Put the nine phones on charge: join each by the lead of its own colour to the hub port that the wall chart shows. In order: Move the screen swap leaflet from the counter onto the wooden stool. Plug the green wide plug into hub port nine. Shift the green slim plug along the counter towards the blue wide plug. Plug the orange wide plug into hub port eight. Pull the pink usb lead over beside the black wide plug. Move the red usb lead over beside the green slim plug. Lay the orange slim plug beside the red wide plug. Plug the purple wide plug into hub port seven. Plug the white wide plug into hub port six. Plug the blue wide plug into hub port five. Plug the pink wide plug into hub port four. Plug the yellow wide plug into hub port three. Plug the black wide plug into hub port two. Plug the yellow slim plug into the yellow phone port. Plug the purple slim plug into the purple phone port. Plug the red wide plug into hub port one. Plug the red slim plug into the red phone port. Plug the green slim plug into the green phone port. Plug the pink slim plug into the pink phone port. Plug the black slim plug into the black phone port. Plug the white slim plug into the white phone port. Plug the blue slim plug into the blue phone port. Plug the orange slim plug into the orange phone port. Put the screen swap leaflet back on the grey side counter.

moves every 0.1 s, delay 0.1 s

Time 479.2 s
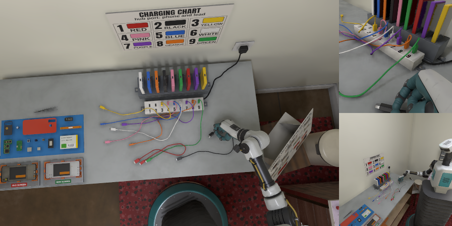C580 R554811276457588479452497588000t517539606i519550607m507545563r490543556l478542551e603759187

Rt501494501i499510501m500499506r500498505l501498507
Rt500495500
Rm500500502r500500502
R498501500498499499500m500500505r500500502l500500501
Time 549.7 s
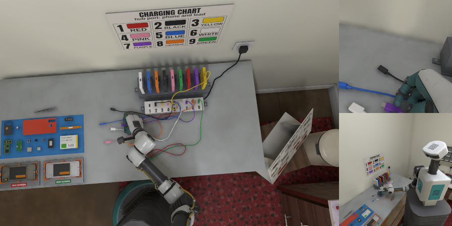C580 R442817289449586499494497600001t518534607i520557607m507544563r490542557l478541551e512771198

R499500483500504500500t500504498m500501500r500501500l500501500
R499501488i500496499m500500502l500500501
R499502494500501500500r500500501
R499501499i500496498m500499502r500500501
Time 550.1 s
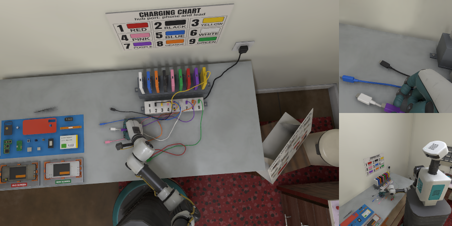C580 R442816283449586501498497600002t518534607i519557608m507545564r490542557l478542552e512773191

hold
hold
R499502500m500500501r500500501l501499501
R499503501
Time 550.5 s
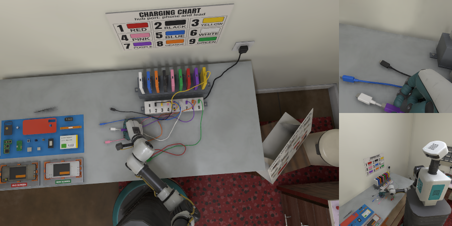C580 R442817283449586502499497600002t518534607i518557608m507544565r490542558l478541552e512773191

R499503501
R499503500t500503499i501497499
Rt500501500i500499500
R500502499t500499500i500501500
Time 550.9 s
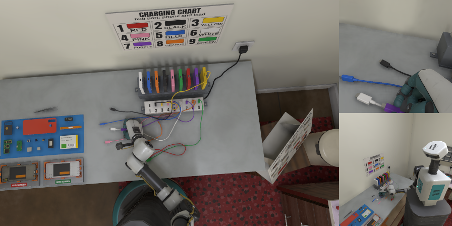C580 R442818284449586502499497600002t518534607i519557609m507544566r490542558l479540553e512773191

Rt500496501i499503500
hold
Rt500498499
Rt500501499i500502499m500499503r500499502l500500502
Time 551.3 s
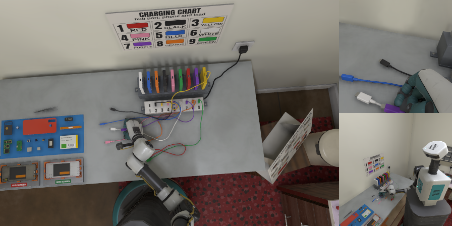C580 R442818284449586502499497600007t518530608i518560609m507544566r490542558l479540553e512773191

Rt500502499m500499505r500499504
Rm500500506r500499505
Rm500500505r500499505l500500502
Rr500499503
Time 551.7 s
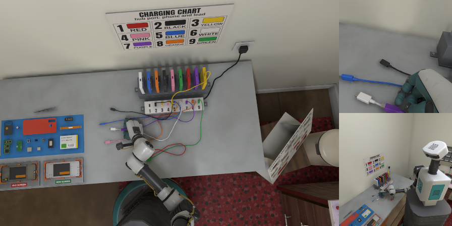C580 R442818284449586502499497600006t518532607i518562608m507544571r490541563l478540555e512773191

Rr500500502l500500502
R499501500498499499500r500500501l500500502
R498501500496498498500m499500501
R498501500493497497500
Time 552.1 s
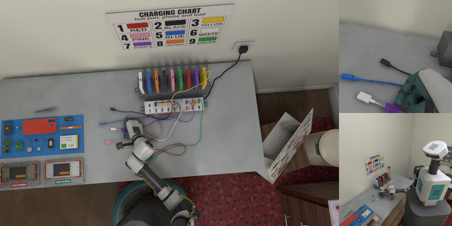C580 R442818284449586500498499600006t518532607i518562608m507543573r490540566l478540558e512773192

R498503500491496497500
R498502500491496497500l500499501
R498502500493497497500
R498501499495498498500
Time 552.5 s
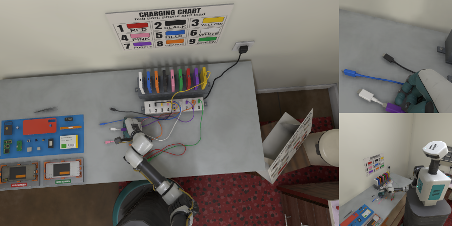C580 R441818283453587487493511599006t518532607i518562608m506543574r490540566l478540559e511772197

Rl501500501
Rl501500501
Rt500501500i500499501
Rt500505500i500496501
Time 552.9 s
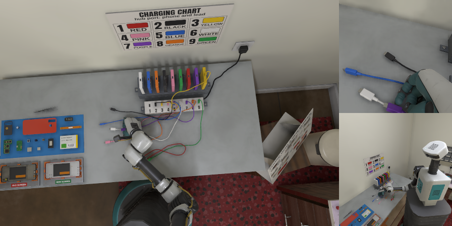C580 R441818283454587484492514599006t518532607i518562607m506543574r490540566l479539560e510771199

hold
Ri501495500
Rt500499499i500499499
Rt500500498i500498498m500500498r500500498l500500498
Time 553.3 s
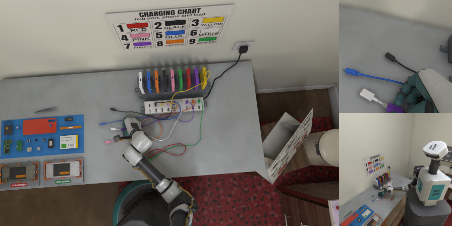C580 R441818283454587484492514599001t518535607i519559608m506543574r490540566l479539560e510771199

Rt500502498i500497498m501500497r500500497
Ri500498500l500500497
Rm500500497r500500497
R500502500502500500500m500500497r500501498l500501498
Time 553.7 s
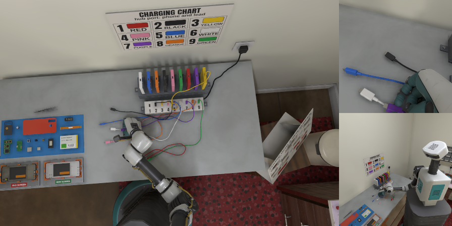C580 R441818283454587484492514599002t518534606i518559608m507543571r490540563l479539557e510771199

R500503500506500500500r500501498
R500504499508500501500t500502499
R500504499508500501500
R500505499508500501500
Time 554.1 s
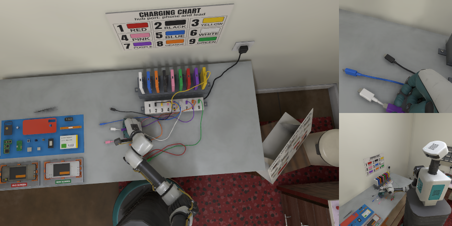C580 R441819284453588491492506599002t518534606i518558607m507543569r490541561l478540556e511772197

R499505499508500500500
R499504499505500500500
hold
hold
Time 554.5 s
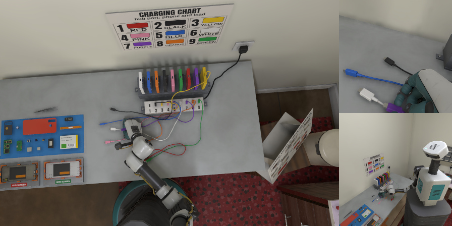C580 R441819284453588499491497600002t518534606i518558608m507543569r490541561l478540556e511773193

R499501499
R499497499500501500500
R499497498500506500500
R499498497501511500500
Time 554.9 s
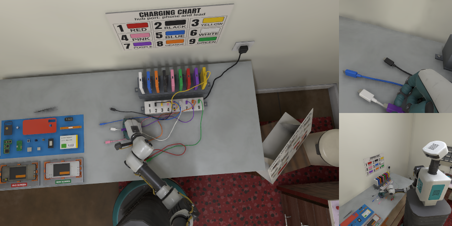C580 R441818284453588500495497600002t518534606i518559608m507543569r490541561l478540556e510773192

R499499496501512500500i500497499l501500499
R499500497500509500500
R499503498500505500500
R499505499500502500500
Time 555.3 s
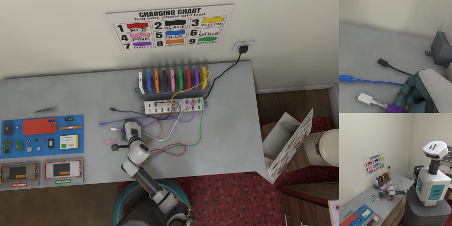C580 R441818283453588506508497600002t518534606i518558608m507543569r490541561l479540555e507774188

R500506500
R500506500
hold
hold
